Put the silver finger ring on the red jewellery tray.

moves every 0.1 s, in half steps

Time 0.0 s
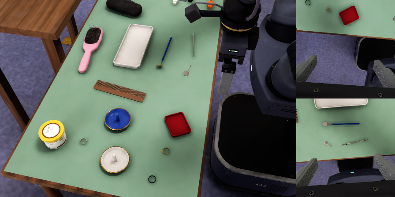C552 R525629456500600500522500597110e591582497 L540628370500600500522500597110e618575379

R502498502 L502498502500500500460
L486506501500496502460
L462518500500488504460
L434532497500484506460
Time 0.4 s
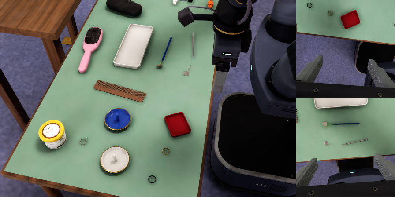C552 R525629456500600500522500597110e591582497 L535631370499600500517500599080e615575379

L414540496500482508460
L402546496500482508467
L400548498500482508500
L398550497500482508500
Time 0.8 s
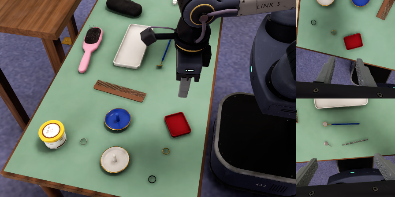C552 R525629456500600500522500597110e591582497 L514641369494600500504501600040e598576378

L400548496498482508500
L400550494498482508500
L400552496500482508500
L402552496500480508500
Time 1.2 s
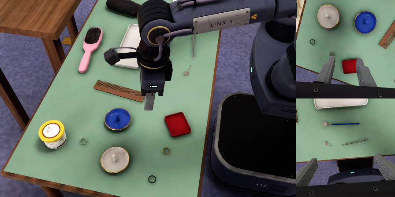C552 R525629456500600500522500597110e591582497 L494652367490599498492501600040e579582377

L400554496500480508500
L400556496500482510500
L402558494500482510500
L404560494498482508500
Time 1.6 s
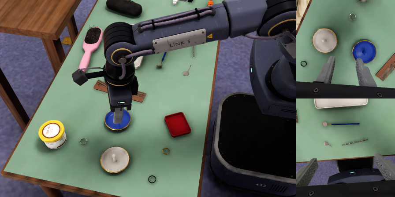C552 R525629456500600500522500597110e591582497 L473664366485599496478500598040e561592379

L408562496498482508500
L412568496500486506500
L416574494
L430572493
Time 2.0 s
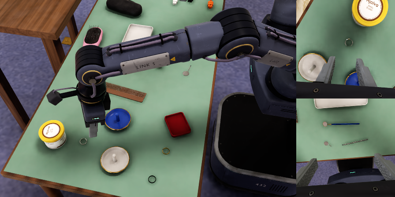C552 R525629456500600500522500597110e591582497 L455678365484599495470500596040e544610381

L448566496
L464552498
L480540499
L492522500
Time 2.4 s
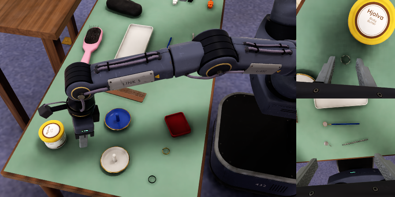C552 R525629456500600500522500597110e591582497 L448689364483598495471500596040e535625382

hold
hold
hold
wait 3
L506496502
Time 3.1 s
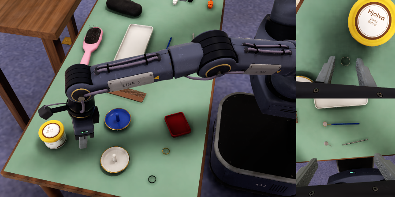C552 R525629456500600500522500597110e591582497 L448690364483598495471500596040e535625382

hold
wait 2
L502498502
L500502502
L498504500
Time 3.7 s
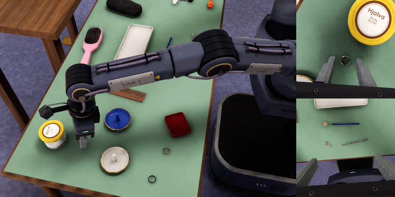C552 R525629456500600500522500597110e591582497 L448690364483598495471500596040e535625382

L498508500
L498508500
L500508500
L500508500
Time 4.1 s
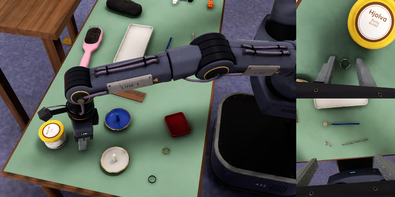C552 R525629456500600500522500597110e591582497 L447692364483598495471500596040e534627382

L502508500
L500508500
L500510500
L502498502
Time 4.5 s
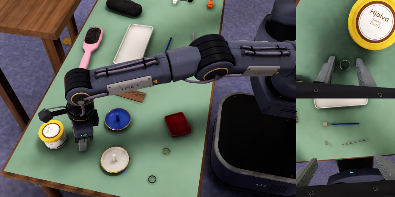C552 R525629456500600500522500597110e591582497 L447693364483598495471500596040e534629382

hold
hold
L502498500
hold
hold
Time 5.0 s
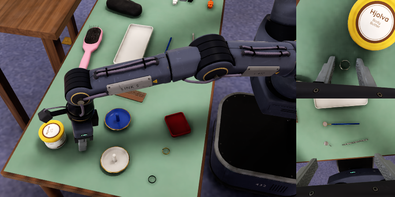C552 R525629456500600500522500597110e591582497 L447693364483598495471500596040e534628382

L504498500500500502473
hold
hold
L502498502
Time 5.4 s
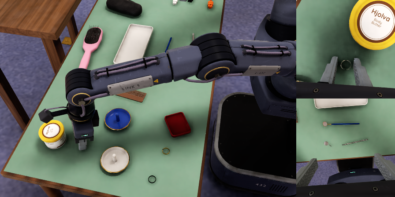C552 R525629456500600500522500597110e591582497 L447693363482598495471500596023e534627382

L502498504500500500500
hold
hold
hold
L510480502500500500490
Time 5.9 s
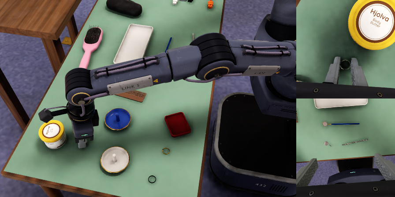C552 R525629456500600500522500597110e591582497 L447693364482598495471500596020e534627382

L522462505
L546446510
L571444515
L593448518
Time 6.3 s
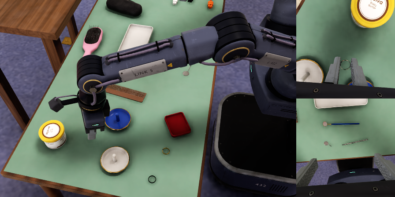C552 R525629456500600500522500597110e591582497 L458683366482598494471500596020e542612381

L609458523
L615472523
L619480523
L619490523
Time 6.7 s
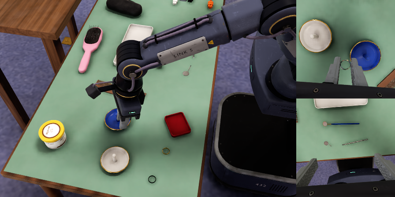C552 R525629456500600500522500597110e591582497 L481677370482598494471500596020e561592380

L621498523
L619506523
L619516523
L607526521
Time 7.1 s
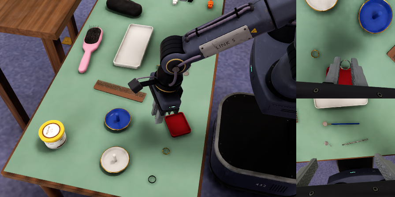C552 R525629456500600500522500597110e591582497 L504680375482598495471500596020e580581379

L593536518
L565540513
L536538508
L516524503
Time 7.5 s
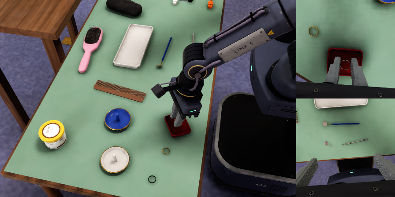C552 R525629456500600500522500597110e591582497 L516688377483598495471500596020e586579379

L506508502
hold
hold
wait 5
L500504500
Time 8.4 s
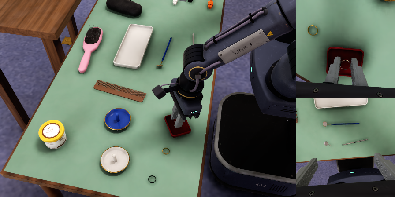C552 R525629456500600500522500597110e591582497 L516688377483598495471500596020e586579379

L500510500
L500514500
L502514500
L504510500
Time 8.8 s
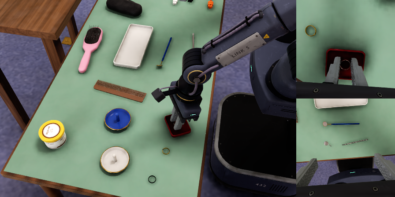C552 R525629456500600500522500597110e591582497 L516691377483598495471500596020e583580379

L504506500500500500510
L502502502500500500506
hold
hold
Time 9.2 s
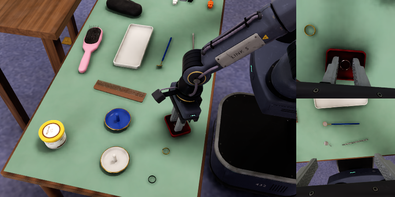C552 R525629456500600500522500597110e591582497 L516692377483598495471500596026e583580379

L502496500
L504484502
L508466502500500502540
L512438505500500502540
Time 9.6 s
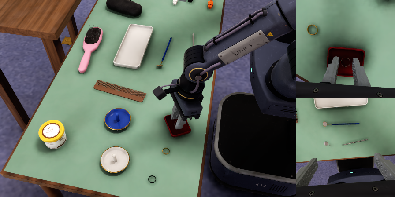C552 R525629456500600500522500597110e591582497 L517688377482598495471500596026e585579379

L516418507500500500540
L518412507500500500540
L518420505500500500540
L512438505500500500540
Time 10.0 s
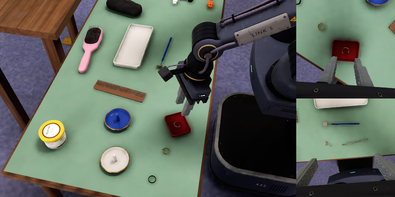C552 R525629456500600500522500597110e591582497 L520671378482598495471500596040e598576378

L508456504500500500540
L506478502500500498540
L504490502500500500540
L502498502500500500534
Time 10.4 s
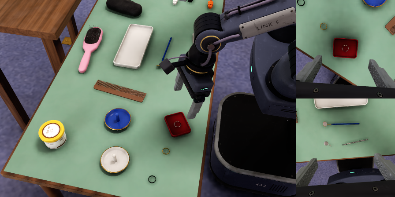C552 R525629456500600500522500597110e591582497 L520667378482598495471500596097e602576378

hold
hold
hold
hold
